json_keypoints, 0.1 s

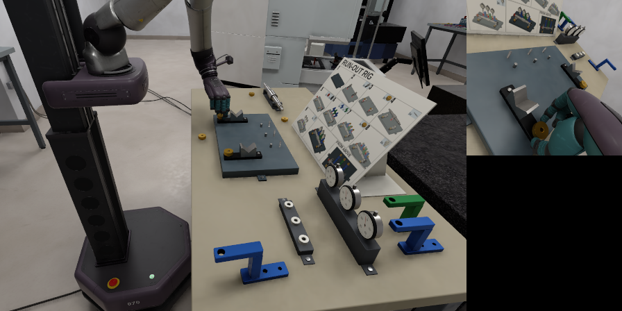R 402 -16 916, 1 0 -100, 35 -94 1, 16, tips 16 24 124, 15 66 126, 6 45 75, -9 41 67, -20 39 60. Base. Camera 236 -910 1331, 20 81 -55, 98 -21 4
{"arm": {"points": [400.4, -15.0, 1035.5, 395.5, 1.3, 915.4, 407.9, -32.3, 915.7], "thumb": [16.1, 24.5, 124.3], "index": [14.9, 66.0, 125.7], "middle": [6.4, 44.7, 75.3], "ring": [-9.4, 40.7, 67.0], "little": [-20.4, 39.2, 60.5]}, "base": [0.0, 0.0, 0.000]}

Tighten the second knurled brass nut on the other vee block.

{"arm": {"points": [400.3, -15.1, 1035.5, 394.9, 2.3, 915.4, 408.1, -33.5, 915.7], "thumb": [8.1, 23.5, 124.3], "index": [22.9, 67.0, 125.7], "middle": [6.4, 44.7, 75.2], "little": [-20.2, 39.2, 60.7]}, "base": [0.0, 0.1, 0.000]}
